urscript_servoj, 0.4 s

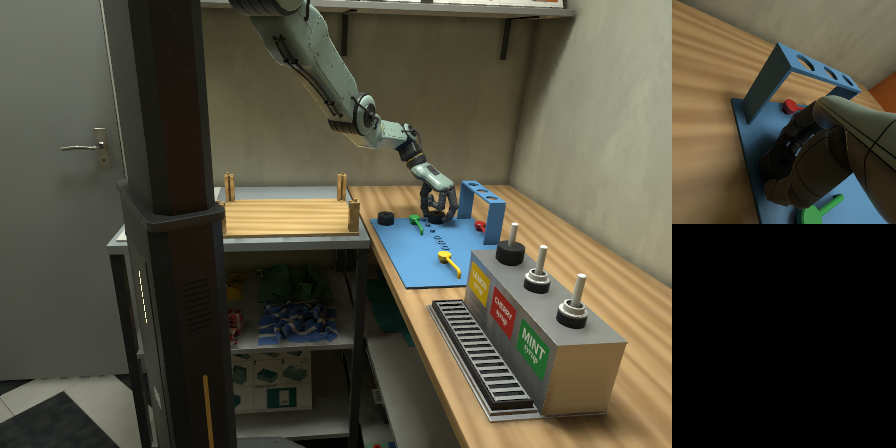R joints -25 45 33 -40 -84 102, 723 149 34, 1 -4 -100, 33 -94 4, 47, tips 19 22 149, 31 88 150, 8 88 150, -13 48 79. Torso joints 771. Base. Camera -309 -800 533, 53 77 -37, 83 -56 3
servoj([-0.4325, 0.7860, 0.5738, -0.6907, -1.4696, 1.7786])
rq_move(151)
set_thumb([0.019, 0.022, 0.149])
set_index([0.031, 0.088, 0.150])
set_middle([0.008, 0.088, 0.150])
set_ring([-0.013, 0.048, 0.079])
set_torso([0.771])
set_base([0.000, 0.000, 0.0000])

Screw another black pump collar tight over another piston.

servoj([-0.4326, 0.7853, 0.5752, -0.6906, -1.4702, 1.7782])
rq_move(190)
set_thumb([0.021, 0.043, 0.145])
set_index([0.030, 0.079, 0.148])
set_middle([0.008, 0.080, 0.147])
set_ring([-0.013, 0.048, 0.075])
set_base([0.000, 0.000, 0.0006])
